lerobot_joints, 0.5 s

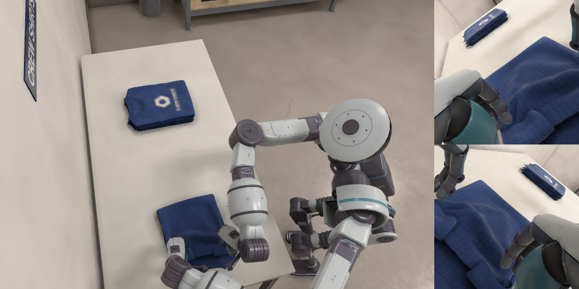R joints 137 -17 -98 88 -94 114 -25, 563 309 83, 0 -1 -100, 58 -81 0, 40, tips 21 28 153, 30 88 155, 6 89 154. L joints 131 67 -95 90 122 -66 -55, 753 379 88, 0 -1 -100, -31 95 -1, 40, tips 22 -28 153, 29 -88 154, 5 -88 154. Torso joints 289. Base. Camera 643 806 1509, 0 -57 -82, -99 -9 6
{"right_j1.pos": 136.6, "right_j2.pos": -16.6, "right_j3.pos": -97.5, "right_j4.pos": 87.5, "right_j5.pos": -93.9, "right_j6.pos": 114.3, "right_j7.pos": -25.1, "right_grip.pos": 34, "right_thumb_x.pos": 20.7, "right_thumb_y.pos": 28.0, "right_thumb_z.pos": 153.4, "right_index_x.pos": 30.0, "right_index_y.pos": 88.2, "right_index_z.pos": 154.7, "right_middle_x.pos": 5.7, "right_middle_y.pos": 88.5, "right_middle_z.pos": 154.5, "left_j1.pos": 130.8, "left_j2.pos": 67.0, "left_j3.pos": -95.1, "left_j4.pos": 90.3, "left_j5.pos": 121.8, "left_j6.pos": -65.9, "left_j7.pos": -55.3, "left_grip.pos": 33, "left_thumb_x.pos": 21.6, "left_thumb_y.pos": -27.8, "left_thumb_z.pos": 153.1, "left_index_x.pos": 29.4, "left_index_y.pos": -87.9, "left_index_z.pos": 154.3, "left_middle_x.pos": 5.4, "left_middle_y.pos": -88.2, "left_middle_z.pos": 154.4, "t1.pos": 288.8, "forward.pos": 0.0, "left.pos": 0.0, "turn_left.pos": 0.0}

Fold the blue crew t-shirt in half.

{"right_j1.pos": 135.7, "right_j2.pos": -11.2, "right_j3.pos": -97.1, "right_j4.pos": 91.2, "right_j5.pos": -93.7, "right_j6.pos": 112.8, "right_j7.pos": -24.2, "right_grip.pos": 25, "right_thumb_x.pos": 21.3, "right_thumb_y.pos": 33.3, "right_thumb_z.pos": 153.2, "right_index_x.pos": 29.9, "right_index_y.pos": 82.8, "right_index_z.pos": 154.5, "right_middle_x.pos": 5.7, "right_middle_y.pos": 84.6, "right_middle_z.pos": 153.9, "left_j1.pos": 131.7, "left_j2.pos": 63.0, "left_j3.pos": -96.5, "left_j4.pos": 91.3, "left_j5.pos": 118.4, "left_j6.pos": -64.6, "left_j7.pos": -49.4, "left_grip.pos": 26, "left_thumb_x.pos": 21.3, "left_thumb_y.pos": -32.3, "left_thumb_z.pos": 152.9, "left_index_x.pos": 29.4, "left_index_y.pos": -83.4, "left_index_z.pos": 153.8, "left_middle_x.pos": 5.9, "left_middle_y.pos": -83.7, "left_middle_z.pos": 153.9, "t1.pos": 291.6, "forward.pos": 0.0, "left.pos": -0.1, "turn_left.pos": 0.0}
